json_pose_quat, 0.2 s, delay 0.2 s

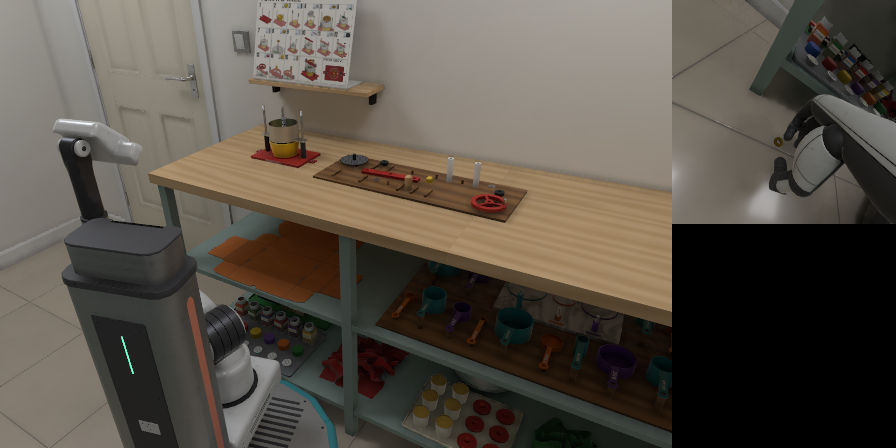R 388 389 42, -1 0 -100, 92 -40 -1, 21, tips 23 35 156, 25 93 156, 9 62 105, -14 57 93, -30 56 84. Base. Camera -795 -582 1495, 84 25 -48, 27 -96 -3
{"arm": {"position": [0.388, 0.389, 0.042], "rotation": [0.001, -0.836, -0.549, 0.005], "gripper": 0.021, "thumb": [0.023, 0.035, 0.156], "index": [0.025, 0.093, 0.156], "middle": [0.009, 0.062, 0.105], "ring": [-0.014, 0.057, 0.093], "little": [-0.030, 0.056, 0.084]}, "base": [0.000, 0.000, 0.000]}

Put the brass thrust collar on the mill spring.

{"arm": {"position": [0.398, 0.384, 0.042], "rotation": [-0.002, -0.836, -0.549, 0.002], "gripper": 0.016, "thumb": [0.024, 0.038, 0.154], "index": [0.024, 0.093, 0.156], "middle": [0.009, 0.062, 0.106], "ring": [-0.014, 0.058, 0.094], "little": [-0.030, 0.056, 0.085]}}
